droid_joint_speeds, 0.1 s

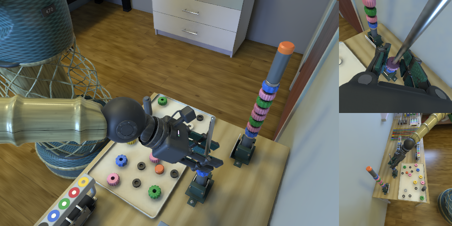R joints 104 51 63 97 75 25 28, 928 -221 178, 65 40 -64, 52 -85 0, 35. Torso joints 570. Camera 995 -513 663, -33 57 -75, 87 49 -2

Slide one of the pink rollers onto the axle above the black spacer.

[-0.04, -0.03, -0.03, -0.03, -0.06, -0.04, 0.01, 0.58, 0.000]
